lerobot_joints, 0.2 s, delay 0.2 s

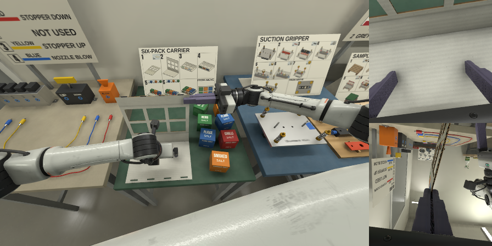R joints 56 58 -79 84 -2 53 67, 511 -126 231, 20 98 -1, -98 20 3, 2. L joints 64 21 -97 108 -138 79 -98, 418 19 18, 33 -7 -94, -20 -98 0, 128. Torso joints 396. Base. Head -15 52. Camera 142 -19 578, 60 -16 -79, -26 -97 0
{"right_j1.pos": 55.9, "right_j2.pos": 57.7, "right_j3.pos": -79.3, "right_j4.pos": 84.2, "right_j5.pos": -1.6, "right_j6.pos": 53.1, "right_j7.pos": 67.2, "right_grip.pos": 1, "left_j1.pos": 64.4, "left_j2.pos": 20.7, "left_j3.pos": -97.3, "left_j4.pos": 107.6, "left_j5.pos": -137.8, "left_j6.pos": 79.2, "left_j7.pos": -97.8, "left_grip.pos": 100, "t1.pos": 396.0, "forward.pos": 0.0, "left.pos": 0.0, "turn_left.pos": 0.0, "pan.pos": -15.0, "tilt.pos": 52.0}

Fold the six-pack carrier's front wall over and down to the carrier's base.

{"right_j1.pos": 46.3, "right_j2.pos": 65.7, "right_j3.pos": -74.3, "right_j4.pos": 100.1, "right_j5.pos": -1.7, "right_j6.pos": 47.0, "right_j7.pos": 46.5, "right_grip.pos": 0, "left_j1.pos": 64.2, "left_j2.pos": 20.7, "left_j3.pos": -97.5, "left_j4.pos": 107.4, "left_j5.pos": -137.9, "left_j6.pos": 78.9, "left_j7.pos": -97.8, "left_grip.pos": 100, "t1.pos": 395.4, "forward.pos": -0.1, "left.pos": 0.0, "turn_left.pos": 0.0, "pan.pos": -15.0, "tilt.pos": 52.0}
